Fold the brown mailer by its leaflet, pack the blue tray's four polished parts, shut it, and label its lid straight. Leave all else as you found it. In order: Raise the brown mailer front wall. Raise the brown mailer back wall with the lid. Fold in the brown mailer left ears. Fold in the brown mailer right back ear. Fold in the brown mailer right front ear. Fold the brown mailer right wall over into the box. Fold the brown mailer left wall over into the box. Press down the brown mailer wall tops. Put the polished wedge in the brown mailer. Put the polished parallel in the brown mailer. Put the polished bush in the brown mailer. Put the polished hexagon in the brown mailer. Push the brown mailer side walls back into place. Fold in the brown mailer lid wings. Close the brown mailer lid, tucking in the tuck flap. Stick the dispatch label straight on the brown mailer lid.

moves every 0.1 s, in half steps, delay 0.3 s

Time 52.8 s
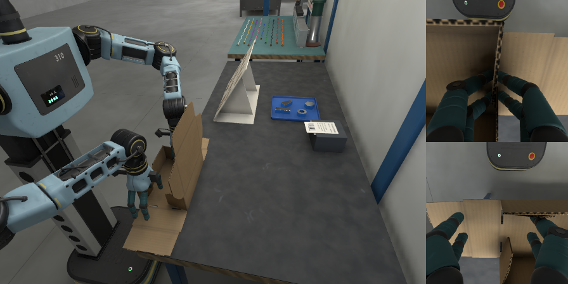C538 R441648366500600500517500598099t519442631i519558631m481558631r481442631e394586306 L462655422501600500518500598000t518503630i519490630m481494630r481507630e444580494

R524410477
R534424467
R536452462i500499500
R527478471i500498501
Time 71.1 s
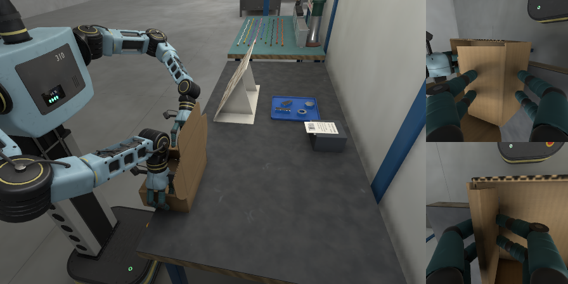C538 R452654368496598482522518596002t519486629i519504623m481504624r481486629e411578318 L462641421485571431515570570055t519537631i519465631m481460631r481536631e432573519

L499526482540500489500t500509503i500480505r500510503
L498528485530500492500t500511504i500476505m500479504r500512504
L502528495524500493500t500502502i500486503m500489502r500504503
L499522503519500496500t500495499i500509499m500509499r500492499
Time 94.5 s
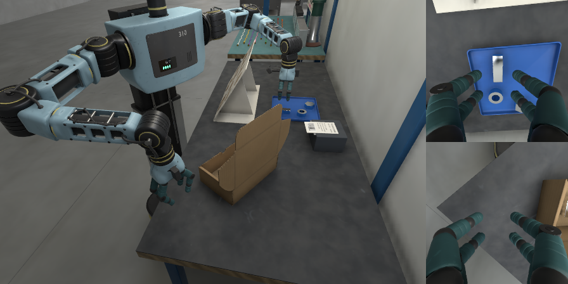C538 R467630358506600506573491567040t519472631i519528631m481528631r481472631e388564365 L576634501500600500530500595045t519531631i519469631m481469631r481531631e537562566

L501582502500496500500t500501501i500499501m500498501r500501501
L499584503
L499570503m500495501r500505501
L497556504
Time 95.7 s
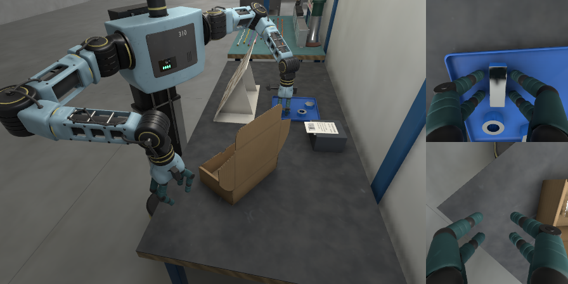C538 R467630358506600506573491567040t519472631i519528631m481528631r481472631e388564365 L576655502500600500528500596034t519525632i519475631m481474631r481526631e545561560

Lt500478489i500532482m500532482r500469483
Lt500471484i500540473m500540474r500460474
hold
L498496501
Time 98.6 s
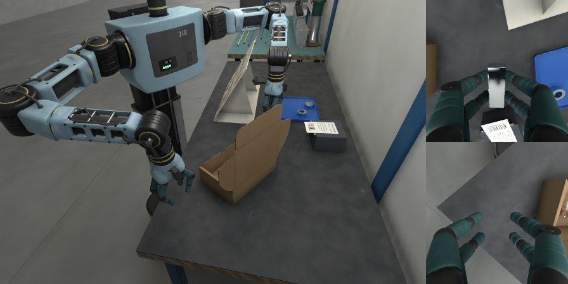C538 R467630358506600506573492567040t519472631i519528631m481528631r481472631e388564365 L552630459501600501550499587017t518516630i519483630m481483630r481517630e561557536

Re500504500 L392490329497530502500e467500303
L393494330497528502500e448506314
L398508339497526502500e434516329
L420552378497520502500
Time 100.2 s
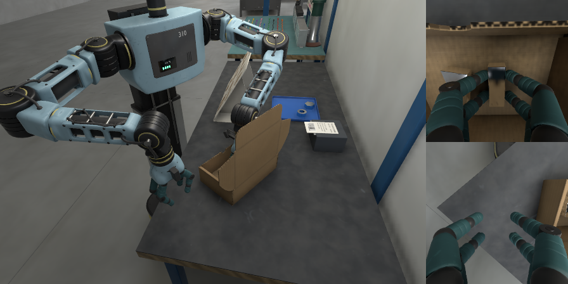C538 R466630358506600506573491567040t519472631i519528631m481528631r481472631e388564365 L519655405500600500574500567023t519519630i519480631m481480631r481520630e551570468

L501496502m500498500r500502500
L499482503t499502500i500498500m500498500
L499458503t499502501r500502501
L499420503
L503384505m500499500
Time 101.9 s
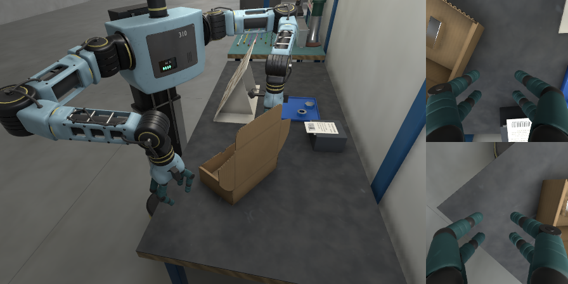C538 R467630358506600506573491567040t519472631i519528631m481528631r481472631e388564365 L550629440500600500521501598051t518534631i519466631m481466631r481534631e567555509

L631514656502420499500
L630514654502422499500
L625514650502426499500
L615514640502432499500
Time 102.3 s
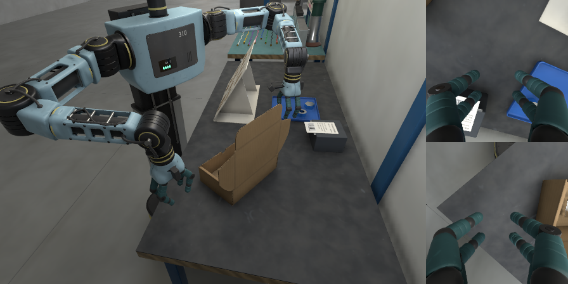C538 R467630358506600506573491567040t519472631i519528631m481528631r481472631e388563365 L571632463500600499479501598051t518534631i519466631m481466631r481534631e562557535

L591510614502444499500
L567508582503458498500
L539504549
L519502526
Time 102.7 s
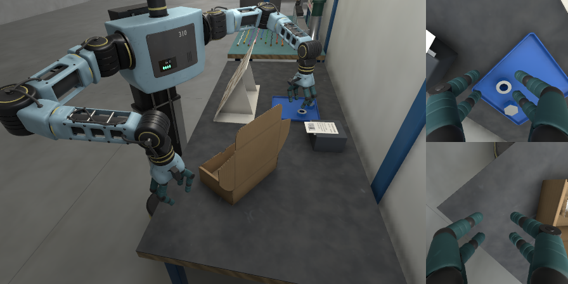C538 R467630358506600506573491567040t519472631i519528631m481528631r481472631e388563365 L590634485499600499444500583051t518534631i519466631m481466631r481534631e554559549

hold
hold
hold
hold
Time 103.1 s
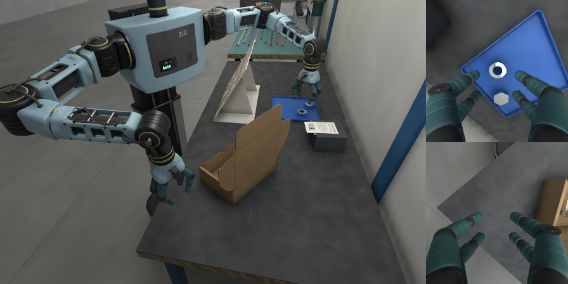C538 R467630358506600506573491567040t519472631i519528631m481528631r481472631e388563365 L597635493500600500433500574051t518534631i519466631m481466631r481534631e552559552

L498520501r500499500
L498546501t500494499i500508499m500508499r500491499
L499576503t500497500i500503500m500502500r500497500
L499594503t500492499i500511499m500511499r500489498
L497592504t500501500i500499500m500499500r500502500
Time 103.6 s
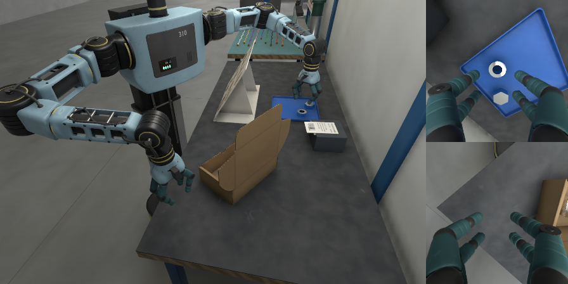C538 R467630358506600506573491567040t519472631i519528631m481528631r481472631e388563365 L597636494500600501433499574051t518534631i519466631m481466631r481533631e552559552

L497580504
L497552502m500496501
L497528502i500497501
hold
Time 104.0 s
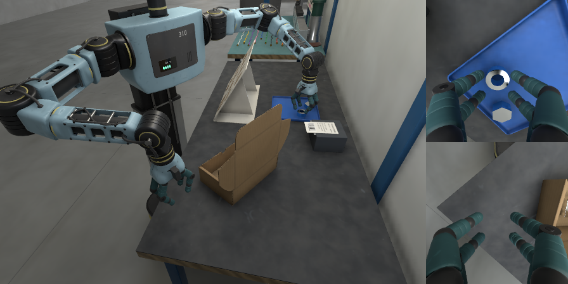C538 R467630358506600506573492567040t519472631i519528631m481528631r481472631e388563365 L597650494499600501433499574040t518529631i519473630m481473630r481527630e555560548

Lt500495500i500505500m500506500r500494500
Lt500489500i500512500m500512500r500488500
Lt500489500m500512500
Lt500489500i500512500m500512500r500488500
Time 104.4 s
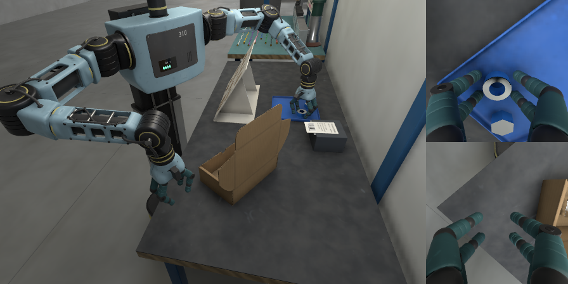C538 R467630358506600506573491567040t519472631i519528631m481528631r481472631e388563365 L597655494500600501433499574046t518531631i519469631m481469631r481531631e556562546

Lt500494500i500506500m500505500r500495500
Lt500491497i500516494m500516494r500484494
Lt500481491i500532483m500532483r500469484
Lt500473485i500542473m500541473r500461474
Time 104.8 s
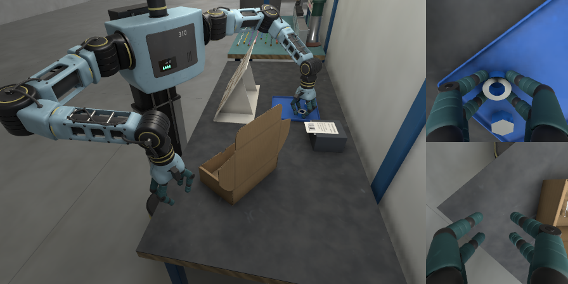C538 R467630358506600506573491567040t519472631i519528631m481528631r481472631e388563365 L597655494500600500433500574025t518520631i519479631m481480632r481520631e556562546

Li500540474m500538475r500463476
Lm500536476r500465477
L498496501t498476487i500539475
L498482501r500466478
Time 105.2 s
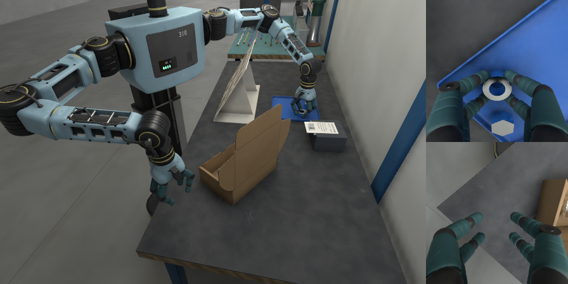C538 R467630358506600506573491567040t519472631i519528631m481528631r481472631e388563365 L597655494500600500433500574020t520518630i519481630m481485630r481515629e556562546

L500460500
L499422498
L497394499
L497394499
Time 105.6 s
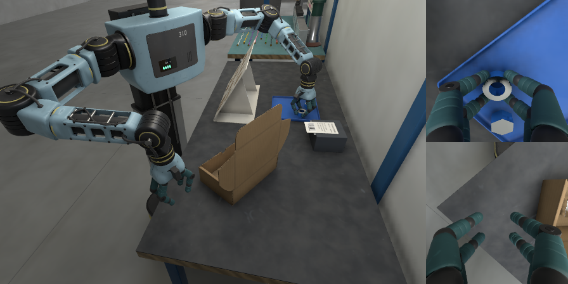C538 R467630358506600506573492567040t519472631i519528631m481528631r481472631e388563365 L597654494500600501433499574020t520518629i519481630m481485630r481515629e556562546

L498412501
L498444501
hold
hold
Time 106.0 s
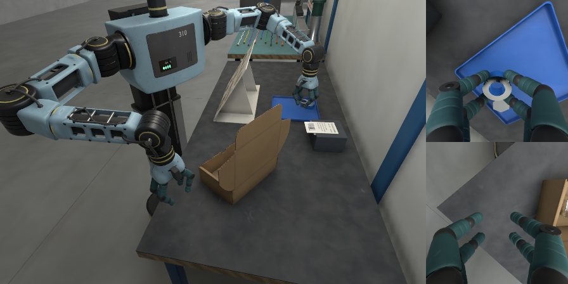C538 R467630358506600506573491567040t519472631i519528631m481528631r481472631e388563365 L597640494500600500433500574020t520518629i519481630m481485630r481515629e553560551

hold
hold
L489486492
L478478478
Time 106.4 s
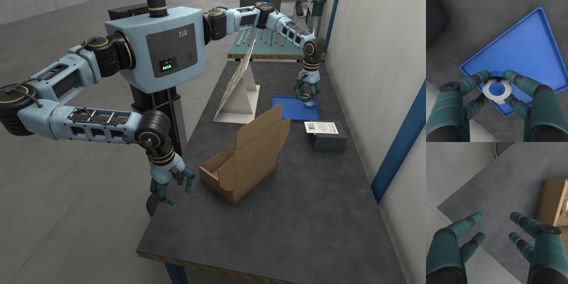C538 R467630358506600506573492567040t519472631i519528631m481528631r481472631e388563365 L597635494500600501433500574020t520518629i519481630m481485630r481515629e552559552

L449478446
L422482413
L394488385
L377490367
L369490356
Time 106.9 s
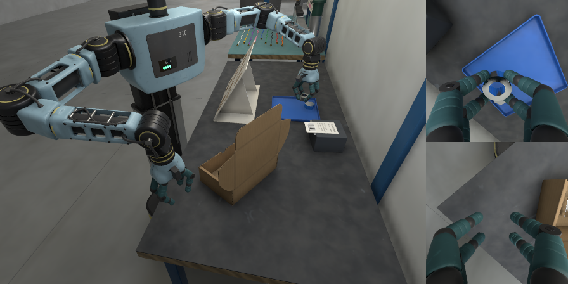C538 R467630358506600506573492567040t519472631i519528631m481528631r481472631e388563365 L595633491500600501433500574020t520518629i519481630m481485630r481515629e552559552

L365492353t498476488i501539475m501535477r501466479e553500394
L362492353i501539474m501535477r501466479e551500370
L362492353i501539474m501535477r501466479e545496355
L362490353i501539474m501535477r501466479
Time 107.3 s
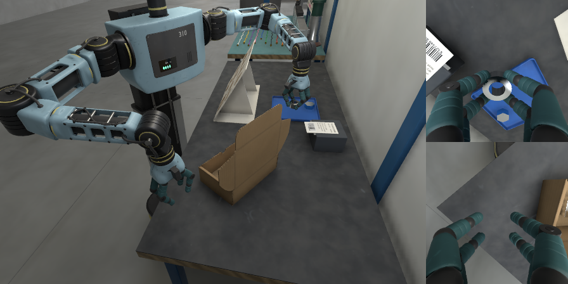C538 R467630358506600506573492567040t519472631i519528631m481528631r481472631e388563365 L578631471501600501433500574020t520518629i519481630m481485630r481515629e558559543

L362490353i501539475m501535477r501466479
L362490353i501539475m501535477r501466479
L361492351i501539474m501535477r501466479e484510321
L360492352i501539474m502535477r502466479e464508316
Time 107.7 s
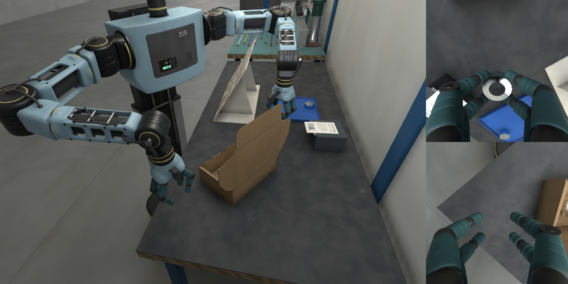C538 R467630358506600506573492567040t519472631i519528631m481528631r481472631e388563365 L557630448501600502433499574020t520518629i519482630m481485630r481515629e565559522

L361490351i502539474m502535477r502466479e443508321
L361490351i502539474m502535477r502466479e424510327
L362492353i502539474m502535477r502466479e405508335
L363498354i502539474m502535477r502466479e386512346
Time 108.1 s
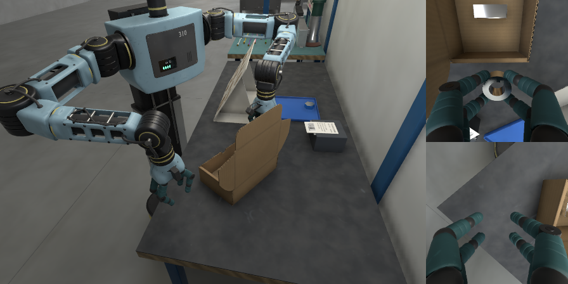C538 R467630358506600506573492567040t519472631i519528631m481528631r481472631e388563365 L536629425500600502433499574020t520518629i519482630m481485630r481515629e564561494

L370512362i502539474m502535477r502466479e376516365
L399552394i502539474m502535477r502466479
L431596431i502539474m502535477r502466479
L467618466i502539474m502535477r502466479
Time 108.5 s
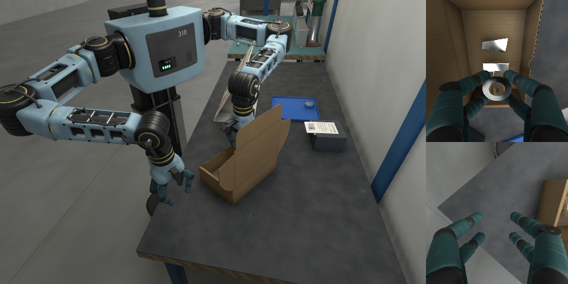C538 R466630358506600506573491567040t519472631i519528631m481528631r481472631e388563365 L515629402500600502433499574019t520518629i519482630m481485630r481515629e551562467

L486620487i502539474m502535477r502466479
L498600497i502539474m502535477r502466479
L501580502t499481492i502531483m502528485r502473486
L501550502t499493498i501512496m501510496r501490496
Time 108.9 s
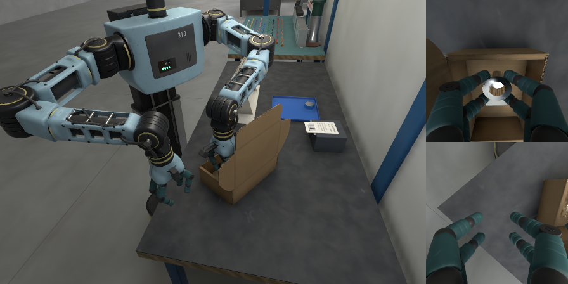C538 R466630358506600506573491567040t519472631i519528631m481528631r481472631e388564365 L501640388500600502433498574019t520518629i519482630m481485630r481515629e535569454

Lt500501500i500499500m500499500r500501500
Lt500503500i500497500m500497500r500503500
Lt500504500i500497500m500496500r500503500
hold
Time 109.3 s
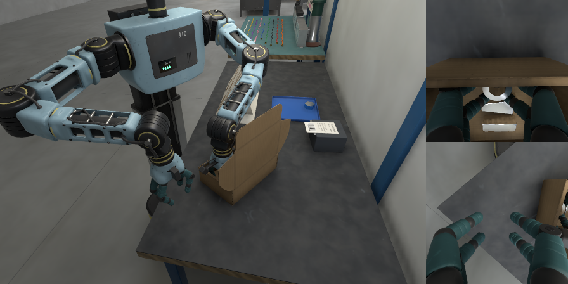C538 R466630358506600506573491567040t519472631i519528631m481528631r481472631e388564365 L501654387500600501433499574020t520518630i519481630m481484630r481516630e531576453

Li500498500
Lt500499500
L500496504
L500480504
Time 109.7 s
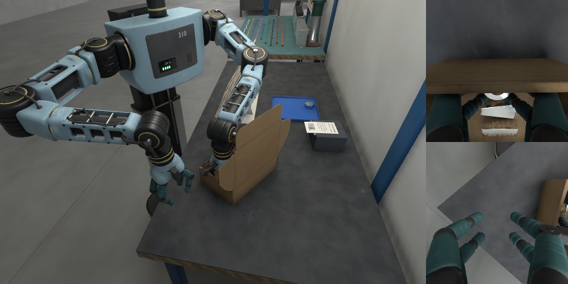C538 R466630358506600506573491567040t519472631i519528631m481528631r481472631e388564365 L501655387500600501433499574029t520522630i519477631m481480630r481519630e531577453

L499458503e509476500
L501420502i500501500e518454499
L503384505
L515362519500504500500t499501500i500499500m500497500r500503500
L534362540500510500500t499507501i500495500m500492501r500509501
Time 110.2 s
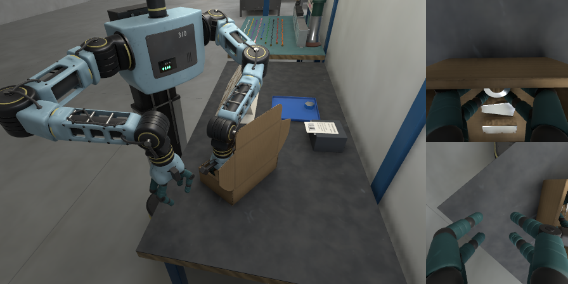C538 R466630358506600506573491567040t519472631i519528631m481528631r481472631e388564365 L501653387500600501433500574029t520521630i519476631m481479630r481519630e532576453

L566398577500518500500t499512501i500490500m500488501r500513501e590444566
Re502502499 L598442613501526502500m500489501r500512501e608462602
L621480638503532501500i500493500e613478632
L631498651503536501500t500503500e604488653
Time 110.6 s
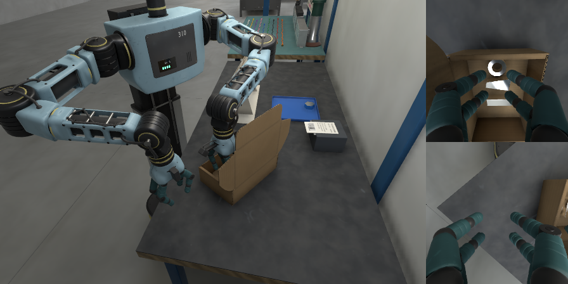C538 R466630358506600506573491567040t519472631i519528631m481528631r481472631e388563365 L503635389500600500434500575031t519523630i519475631m481477630r481522630e539566456

L634506657503536501500e588490666
L634508657503536501500e570494674
L634510657504536500500e550492676
L634510657504538500500e531494682
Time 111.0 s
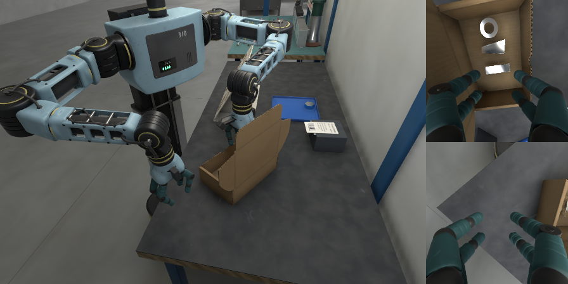C538 R467630358506600506573491567040t519472631i519528631m481528631r481472631e388563365 L520628407500600499446501584050t519533631i519467631m481467631r481533631e556561474

L634510657504538500500e511496679
L634510657502538499500e493492676
L632512658502536499500
L632512658502536499500
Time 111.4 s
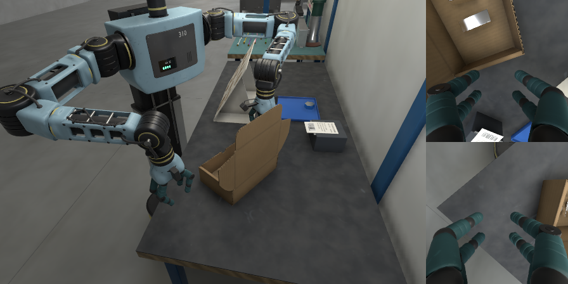C538 R466630358506600506573491567040t519472631i519528631m481528631r481472631e388563365 L541629430500600499464501593052t519534631i519466631m481466631r481534631e566560502

L633510655502536499500
L633510655503536498500
L634510657503536498500
L634510657503538498500
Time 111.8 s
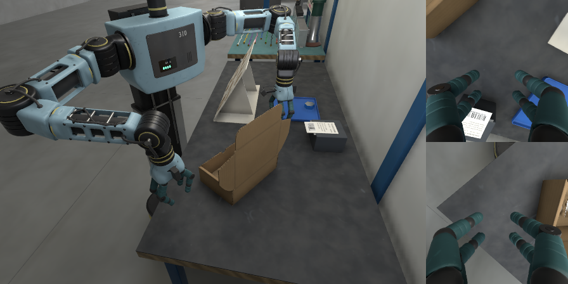C538 R467630358506600506573491567040t519472631i519528631m481528631r481472631e388563365 L562631454500600499483501599052t519534631i519466631m481466631r481534631e564559529

L635510658502538499500
L634510657502536499500
L626510647502534499500
L613508636503532498500
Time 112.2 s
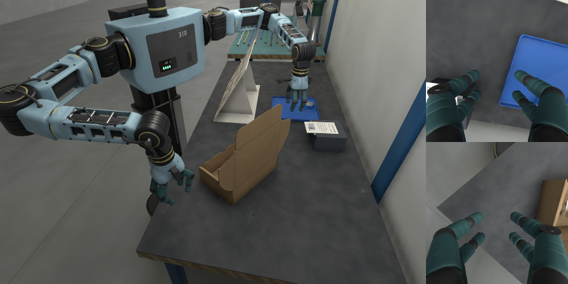C538 R467630358506600506573491567040t519472631i519528631m481528631r481472631e388563365 L582632477500600499503501600052t519534631i519466631m481466631r481534631e556559547

L592506611503526496500
L569504585503520496500
L542502554
hold
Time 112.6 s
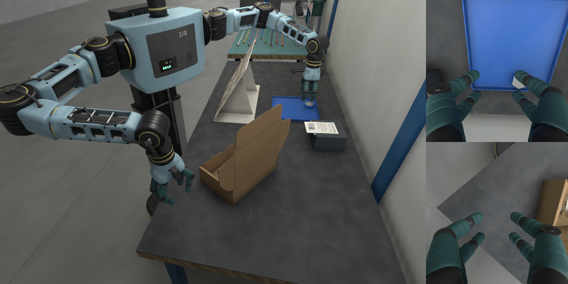C538 R467630358506600506573491567040t519472631i519528631m481528631r481472631e388563365 L602634500499600499521501598052t519534631i519466631m481466631r481534631e551559553

hold
hold
hold
L498498501500500500500
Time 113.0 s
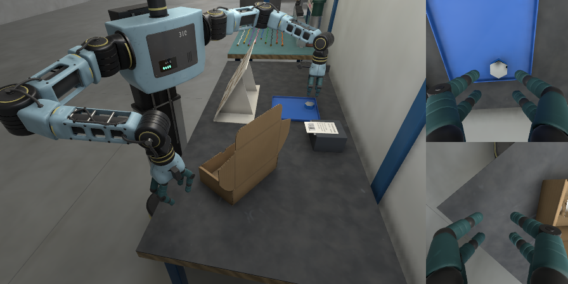C538 R467630358506600506573492567040t519472631i519528631m481528631r481472631e388563365 L611635510500600500530500595052t519534631i519466631m481466631r481534631e551559553

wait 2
L497522499500496500500t500499500i500502500m500502500r500498500
L496546500500492500500i500501500m500501500r500499500
L494576501500490500500
L494592501500490500500
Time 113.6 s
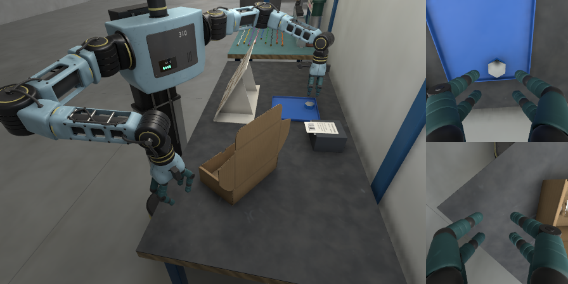C538 R467630358506600506573492567040t519472631i519528631m481528631r481472631e388563365 L612635511500600500530500595052t519534631i519466631m481466631r481534631e551559553

L494592501
L497580502
L497554502
hold
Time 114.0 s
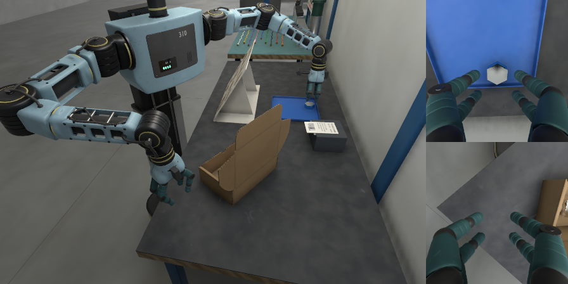C538 R467630358506600506573491567040t519472631i519528631m481528631r481472631e388563365 L611644511499600500526500597050t519533631i519467631m481467631r481533631e553560551

hold
Lt500494500i500506500m500506500r500494500
Lt500488500i500512500m500512500r500488500
Lt500488500m500512500r500488500
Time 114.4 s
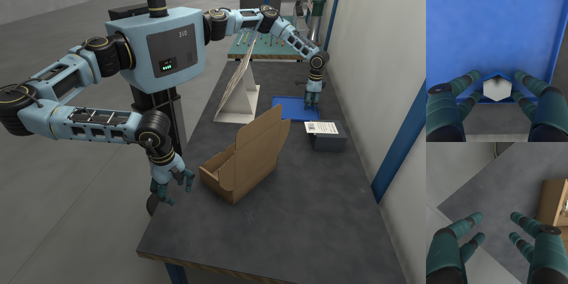C538 R467630358506600506573492567040t519472631i519528631m481528631r481472631e388563365 L611655511499600500524500597050t519533631i519467631m481467631r481533631e555562547

Lt500488500i500512500m500513500r500488500
Lt500498500i500502500m500503499r500498499
Lt500494497i500512496m500513495r500486495
Lt500484493i500529487m500529486r500469486
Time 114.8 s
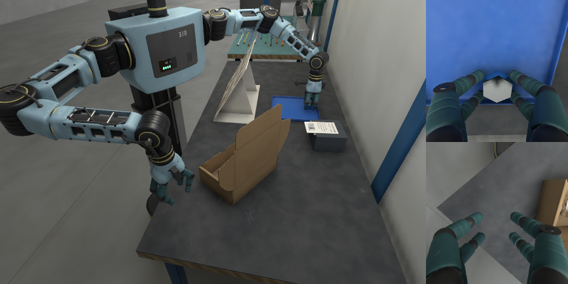C538 R467630358506600506573491567040t519472631i519528631m481528631r481472631e388563365 L611655511500600500524500597032t519523631i519475631m481475631r481525631e555562547

Lt500474486i500541475m500541474r500457474
Li500538477m500538476r500461476
Lt498474487i500539476m500539475r500460475
L497494499m500538476
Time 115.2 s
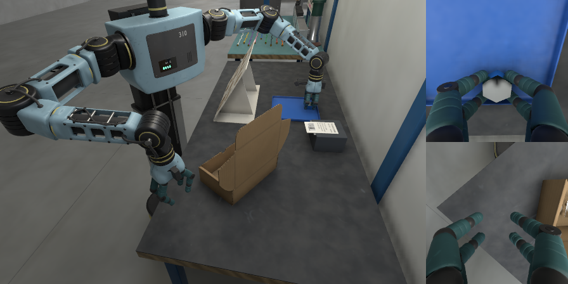C538 R467630358506600506573492567040t519472631i519528631m481528631r481472631e388563365 L611655511500600500524500597022t519519630i519480630m481480630r481520630e555562547

L497478499
L497456499
L498422501
L497394499
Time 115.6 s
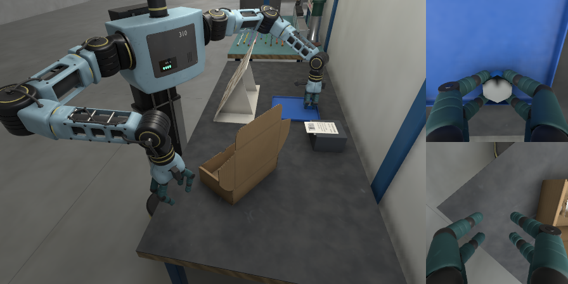C538 R467630358506600506573492567040t519472631i519528631m481528631r481472631e388563365 L611655511500600500524500597018t521517629i519482630m481483629r481518630e555562547

L497392499
L497410499
L498442501
hold
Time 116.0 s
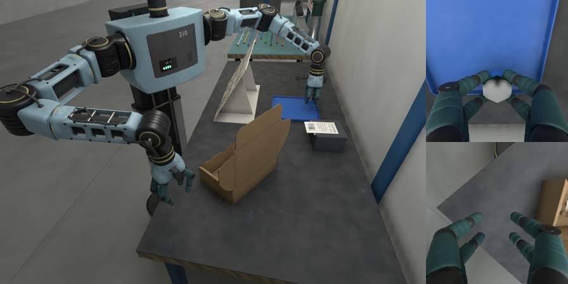C538 R467630358506600506573492567040t519472631i519528631m481528631r481472631e388563365 L611646511500600500524500597018t520516629i519482630m481483629r481518630e553560551

L498486501
hold
hold
hold
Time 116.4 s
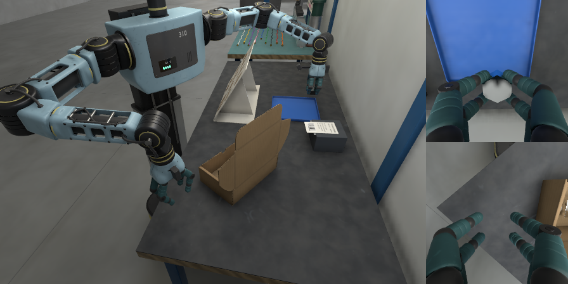C538 R467630358506600506573492567040t519472631i519528631m481528631r481472631e388563365 L611635511500600500524500597018t520516629i519482630m481483629r481518630e551559553

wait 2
L491486491500498500500
L478478478500494500500
L451476445500484500500
L422482411500474500500
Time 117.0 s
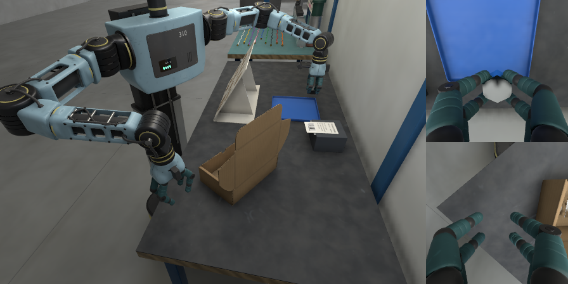C538 R467630358506600506573492567040t519472631i519528631m481528631r481472631e388563365 L611635511500600500524500597018t520516629i519482630m481483629r481518630e551559553

L398486379500466500500
L382488360500460500500
L372490349500456500500
L368490347500456500500
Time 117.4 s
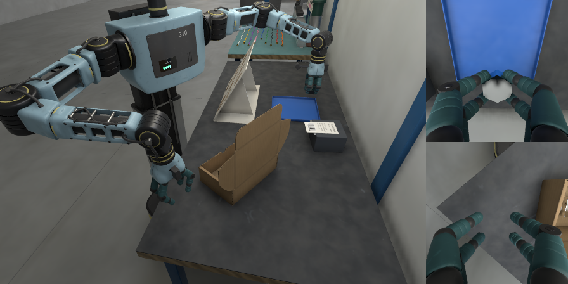C538 R467630358506600506573492567040t519472631i519528631m481528631r481472631e388563365 L606632504500600500518500598018t520516629i519482630m481483629r481518630e551558554

L367490348498456501500
L367490348498456501500e552512404
L366490346498456501500e552512388
L366490346498456501500e549512367
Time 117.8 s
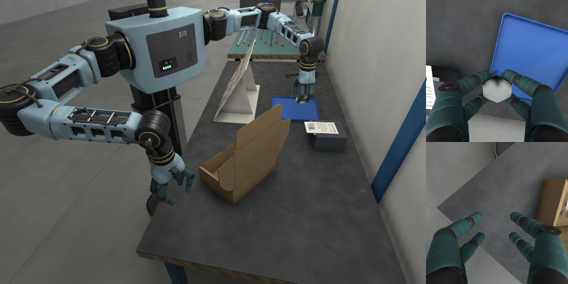C538 R467630358506600506573492567040t519472631i519528631m481528631r481472631e388563365 L588631481500600501496499600018t520516629i519482630m481483629r481518630e555560548

L366490346498456501500e540516351
L366490346498454501500e529514339
L367488345498454501500
L367490345497456499500
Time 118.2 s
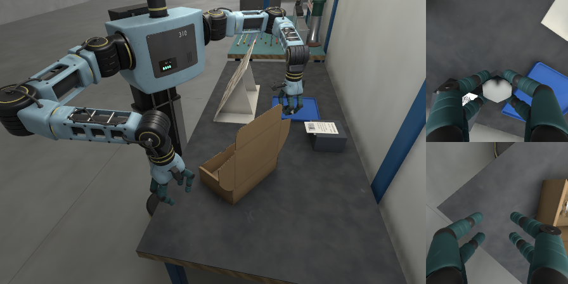C538 R467630358506600506573492567040t519472631i519528631m481528631r481472631e388564365 L567630457500600501472499596018t520516629i519482630m481483629r481518630e563562532

L368496347497456499500
L373510356497458499500e460518327
L399552389498468501500
L432596428498478501500
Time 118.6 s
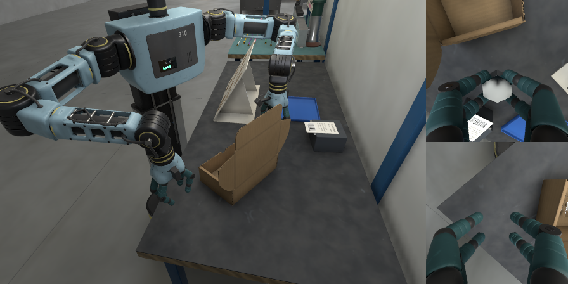C538 R467630358506600506573492567040t519472631i519528631m481528631r481472631e388563365 L547628433500600501450499586018t520516629i519482630m481483629r481518630e566564506

L463620463
L483620486
L495600498
L497580504t498476488r500462476
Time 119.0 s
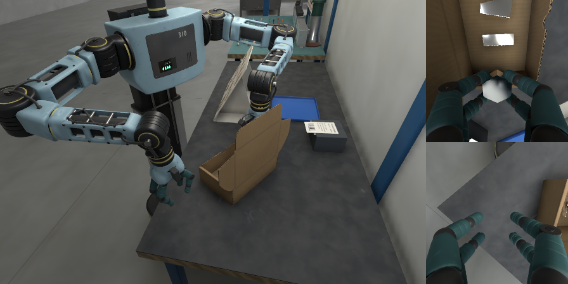C538 R466630358506600506573491567040t519472631i519528631m481528631r481472631e388563365 L531635414500600502434499575018t520516629i519482630m481483629r481518630e560569483

L499550503t498483493i500529485m500529485r500471485
L499526503497500499500t498498500i500510497m500509497r500491497
Lt498508502i500494501m500493501r500507501
Lt498510502i500492501m500491501r500509501
